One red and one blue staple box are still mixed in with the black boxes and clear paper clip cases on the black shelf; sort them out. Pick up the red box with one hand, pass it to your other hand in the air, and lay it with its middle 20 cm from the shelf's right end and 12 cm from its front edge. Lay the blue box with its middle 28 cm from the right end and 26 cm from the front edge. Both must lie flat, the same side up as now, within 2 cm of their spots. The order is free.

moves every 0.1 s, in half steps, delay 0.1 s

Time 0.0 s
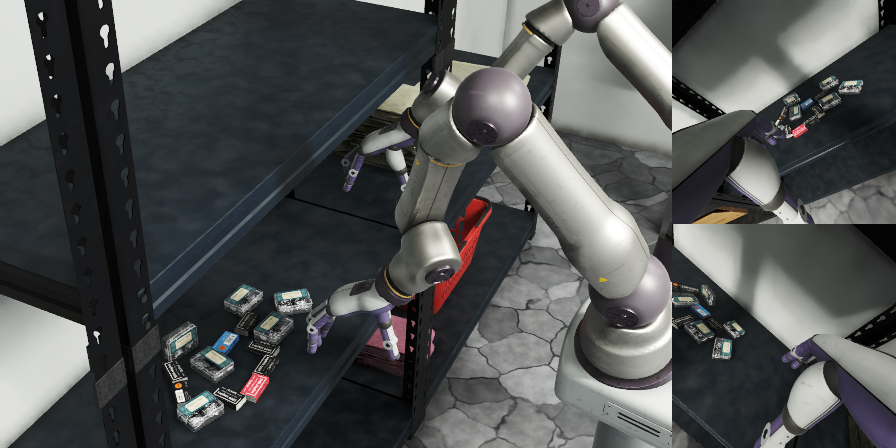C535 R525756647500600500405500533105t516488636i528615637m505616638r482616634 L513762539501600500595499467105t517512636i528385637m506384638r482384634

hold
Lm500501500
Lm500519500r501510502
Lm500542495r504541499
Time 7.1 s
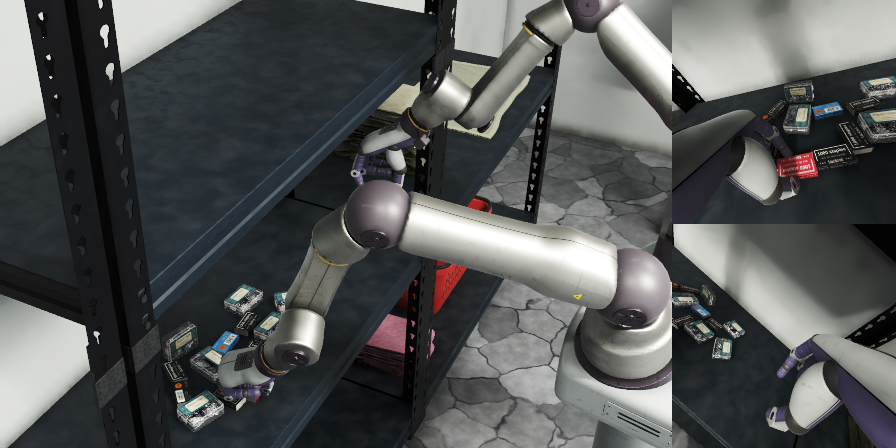C535 R525755647500600500405500533022t516520637i525582638m506536598r489530588 L467805557510594531599495485009t517471637i524428638m506464598r489470588

R500502498498500500500 L498498500t500494499i499505499m500502495r500501495
R499508494494500499500 L498490500t501496499i500504499m500502495r500501495
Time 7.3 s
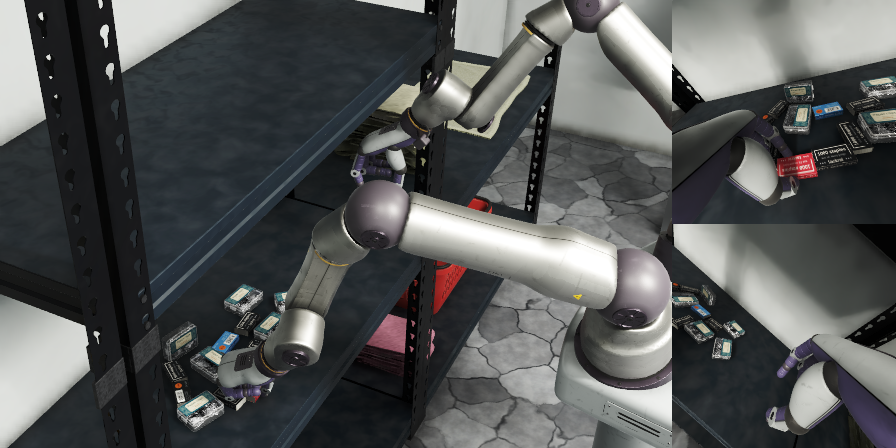C535 R525755647500600500405500533022t516520637i525582638m505536598r489530588 L467805557510594531599495485007t517470637i524428638m506465594r489471584

R501516490488498497500 L500478500498500500500m500502495r500501495
R502524482481496496500 L500464500m500501495r500500496
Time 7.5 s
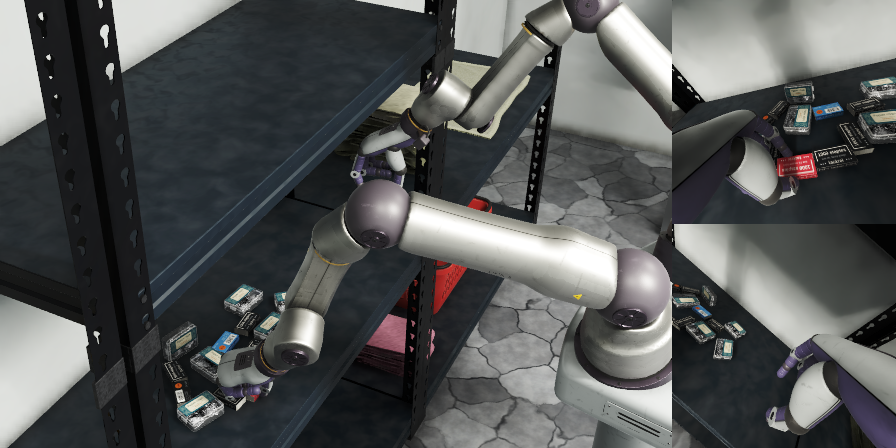C535 R525756647501600498405502533022t516520637i525582638m505536598r489530588 L467805557510594531599495485006t516470637i524428638m506466591r489471581

R499530474474496497500 L500454504r500500497
R495532466468496499500 L501452510500502500500
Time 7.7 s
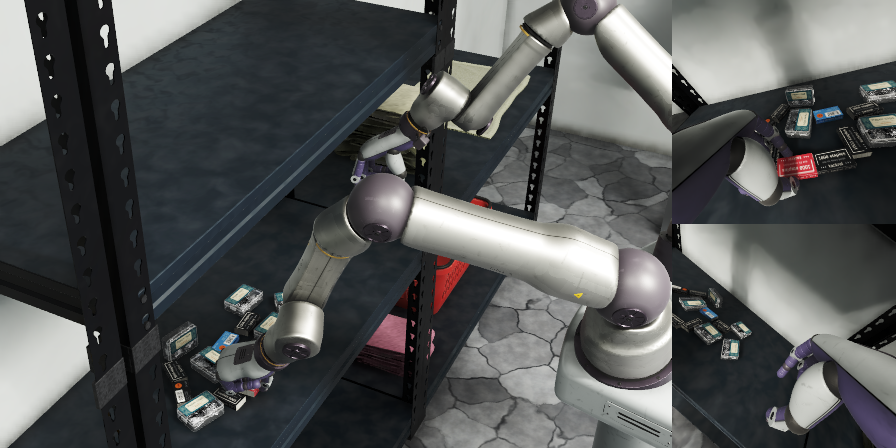C535 R525759645502600491405505531022t516520637i525582638m506536598r489530588 L467801557510595530599495485006t517471637i524428638m505467588r489472578

R490528463466496503500 L504456524500506504500
R488522461464498506500 L508466539501508506500
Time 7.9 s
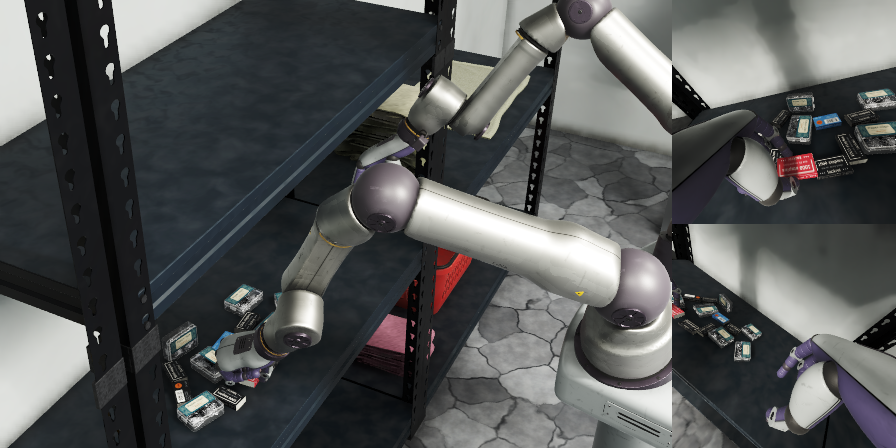C535 R525762640503598479405509529022t516520637i525582638m506536598r489530588 L467795558510595530599495484006t517471637i524428638m506467586r489472577

R484518461465500510500 L514476555501510508500
R480514464465502514500 L517486567499514510500
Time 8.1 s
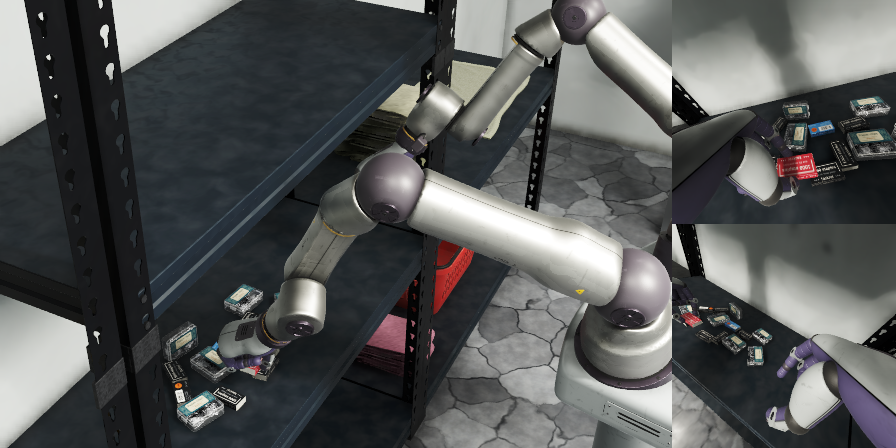C535 R524765635502594466404511526022t516520637i525582638m505536598r489530588 L468792562508595530598498481006t517471637i524428638m505467586r489472576

R478508466468504517500 L519492572499514512500
R475506470470506519500 L524492576501514512500
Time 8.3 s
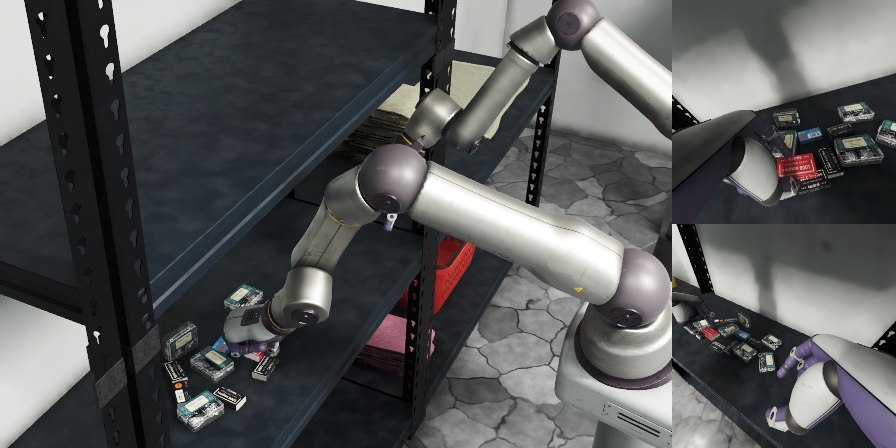C535 R521766631497589454404510525022t516520637i525582638m506536598r489530588 L470790569506595530597501477006t517471637i524428638m506467586r489472576

R473506475472510519500 L526490574501516512500
R476504480474512519500 L528490574499516512500
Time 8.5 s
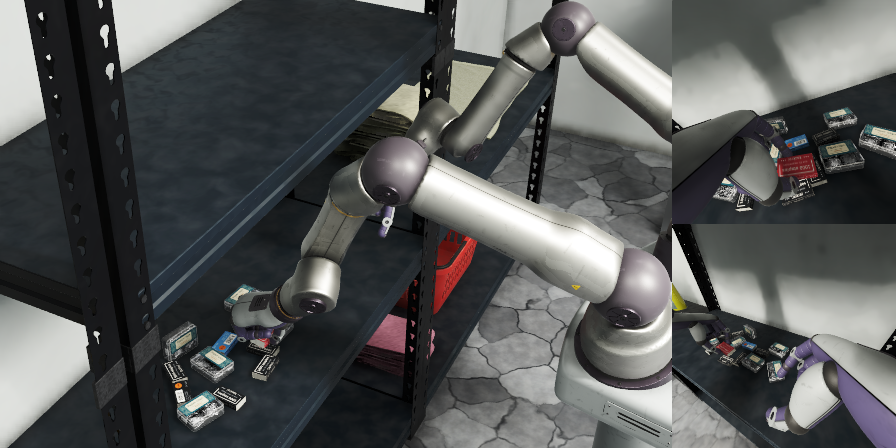C535 R518766627490582444404506526022t516520637i525582638m506536598r489530588 L472789577503596529596506471006t517471637i524428638m505467586r489472576

R476504484476516521500 L529492571499514512500
R477504490476518521500 L531490569501514512500
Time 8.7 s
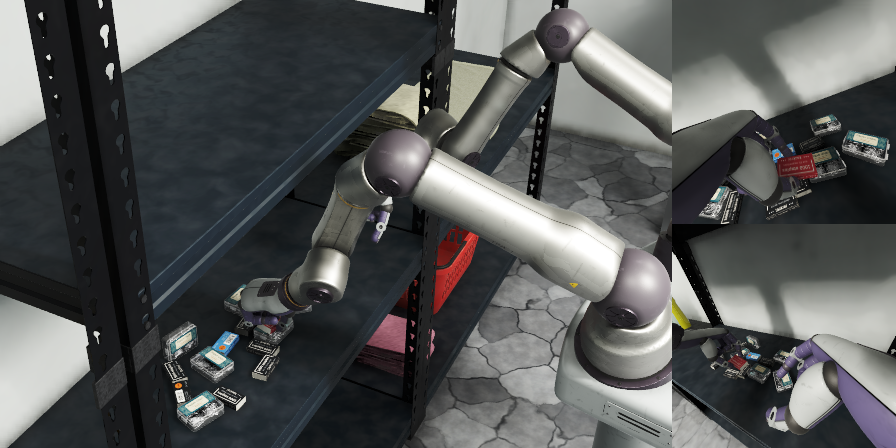C535 R515766624481575436405502530022t516520637i525582638m505536598r489530588 L475788585500596529593510465006t517471637i524428638m505467586r489472576

R477506494478522520500 L533488569501516512500
R482508502482524520500 L535488569501516512500
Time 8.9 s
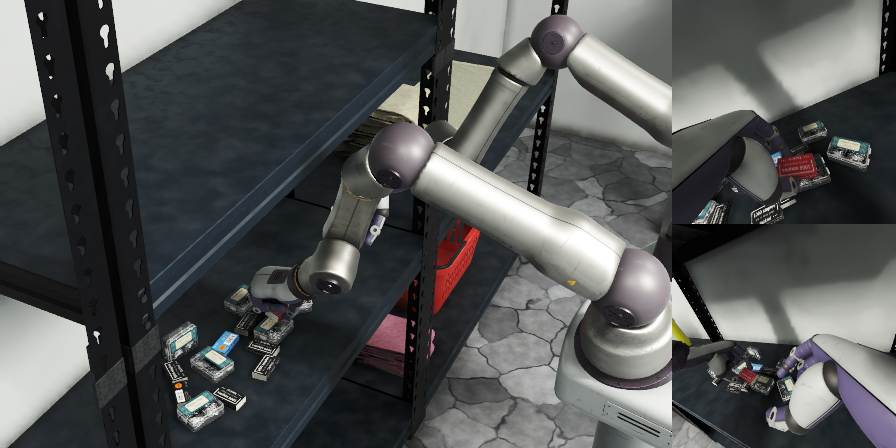C535 R513766623473569433406498535022t516520637i525582638m505536598r489530588 L478787591498596529591513462006t517471637i524428638m506467586r489472576

R486510505486526520500 L539490566501514512500
R491514513488530517500 L541488564501514514500
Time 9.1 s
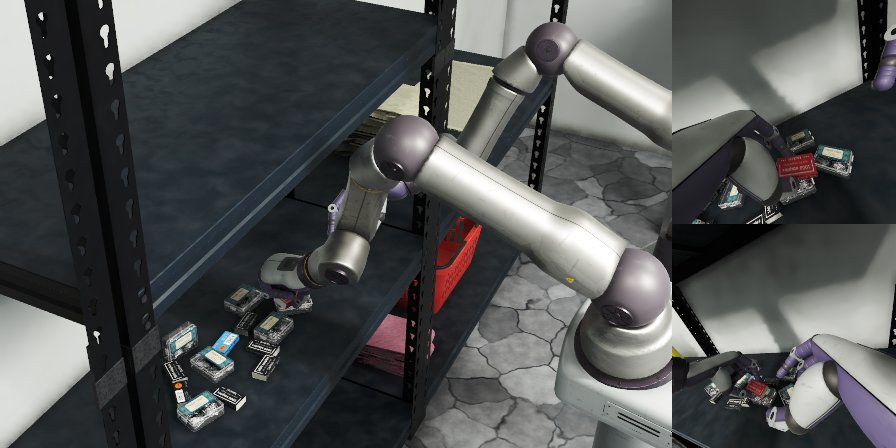C535 R509767623460559430411493545022t516520637i525582638m506536598r489530588 L482785600495595530587519455006t517471637i524428638m506467586r489472576

R496520517489532515500 L543486564503514514500
R504524520491532513500 L544486562503516512500
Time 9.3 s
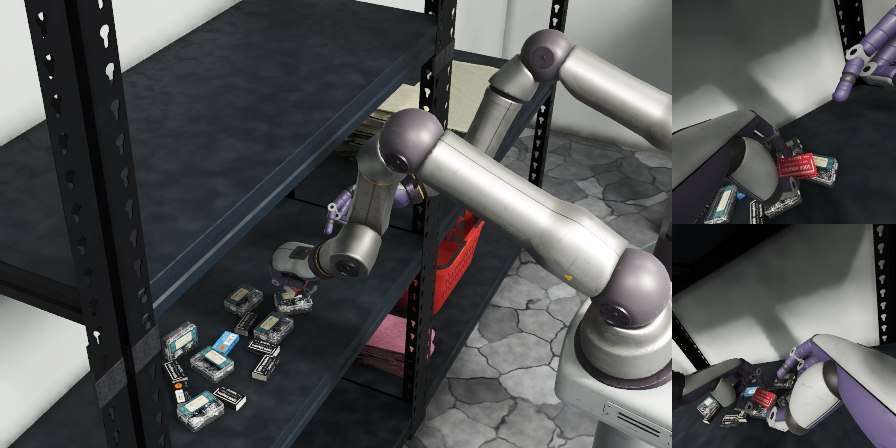C535 R508768624448553433417490555022t516520637i525582638m506536598r489530588 L487784608491595530584524451006t517471637i524428638m505467586r489472576

R512528521495534511500 L544486560501514512500
R518530522499536508500 L539486550501512512500
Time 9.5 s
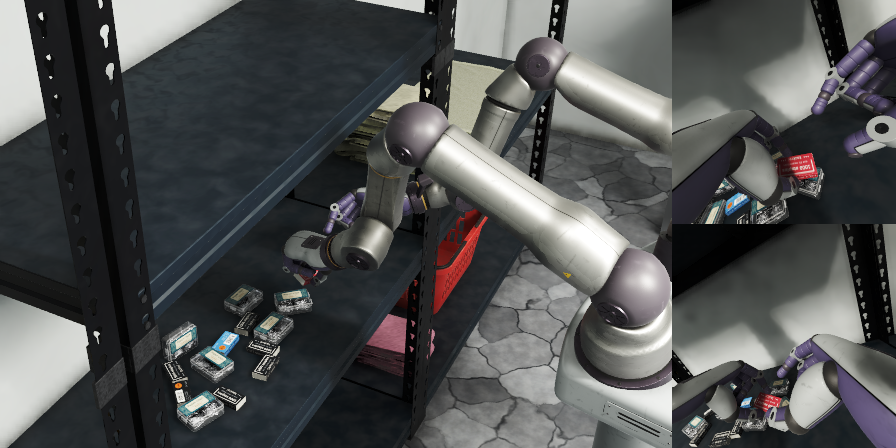C535 R508770627438548438425488566022t516520637i525582638m505536598r489530588 L492783615489594532579528446006t517471637i524428638m506467586r489472576

R523530524501534506500 L532490539503510508500
R526528521502530504500 L521494524503506506500
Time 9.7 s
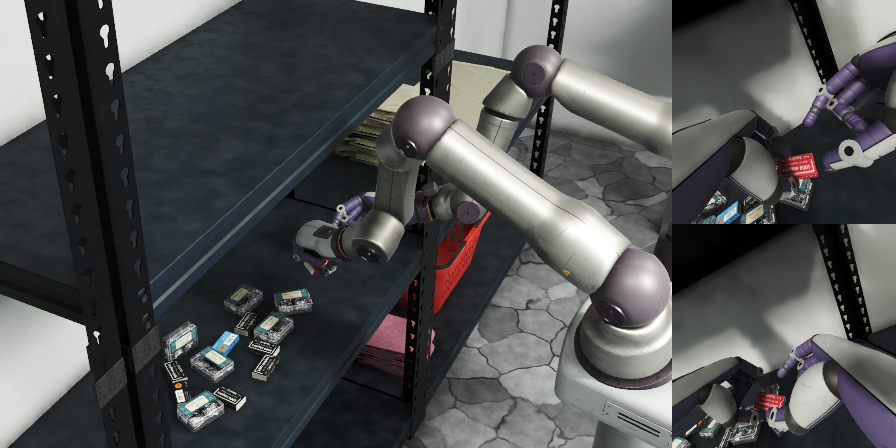C535 R509773630428545447436486575022t516520637i525582638m506536598r489530588 L496781620485593533575532442006t517471637i524428638m505467586r489472576

R524524518504524502500 L514496515500504504500
R519516510504516500500
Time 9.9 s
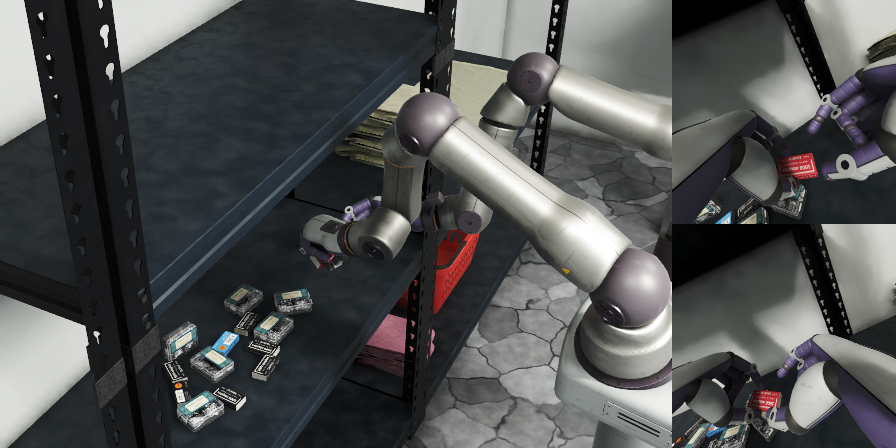C535 R511776632423544454443485581022t516520637i525582638m505536598r489530588 L498780623485593534574534441006t517471637i524428638m505467586r489472576

R513510505502510500500
hold
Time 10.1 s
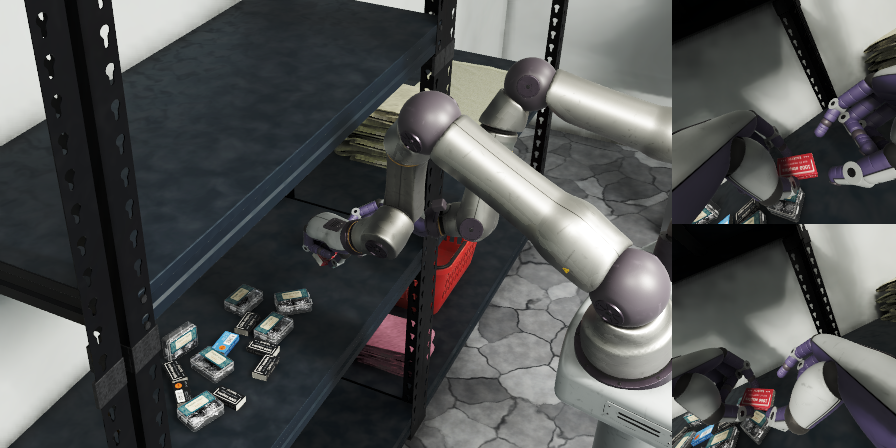C535 R514778635419545462451483585022t516520637i525582638m505536598r489530588 L499780624484593534572534440006t517471637i524428638m505467586r489472576

hold
hold
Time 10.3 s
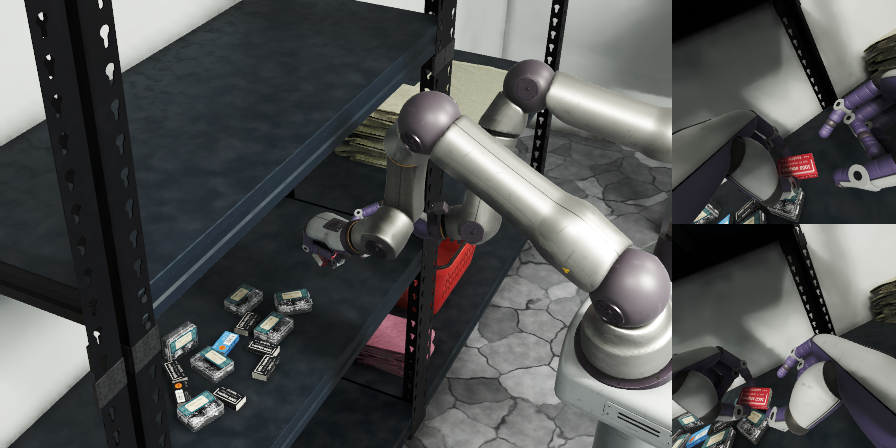C535 R515779635418545464452483586022t516520637i525582638m506536598r489530588 L499780624484593534572534440006t517471637i524428638m506467586r489472576

R492504499498500500500
R483508496496502500500
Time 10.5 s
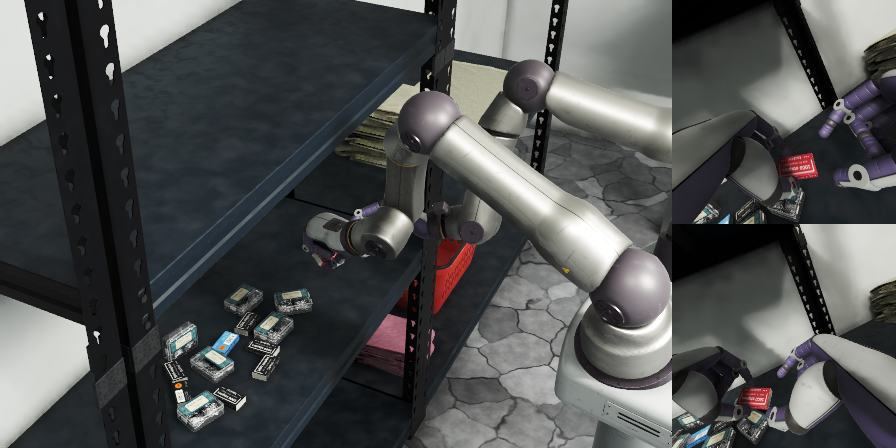C535 R515779635418545464452483586022t516520637i525582638m506536598r489530588 L499780624484593534572534440006t517471637i524428638m505467586r489472576

R477512490496504500500
R473516487498504498500
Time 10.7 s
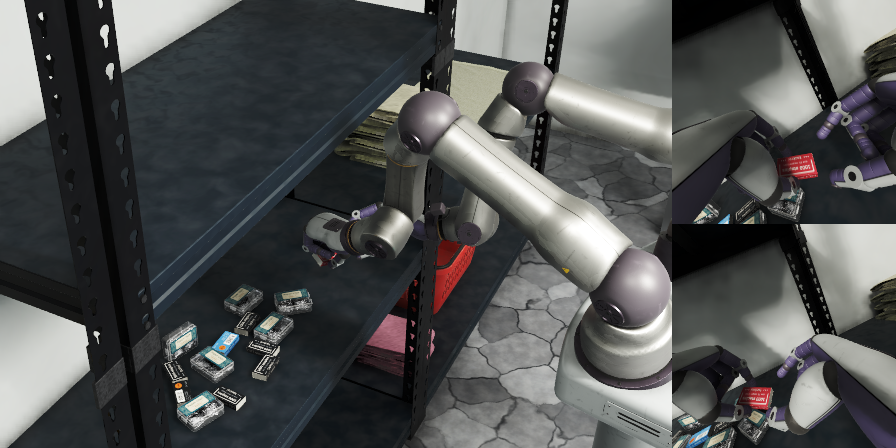C535 R513780634418544464453484587022t516520637i525582638m505536598r489530588 L499780624484593534572534440006t517471637i524428638m506467586r489472576

R473516487498502498500
R475512490
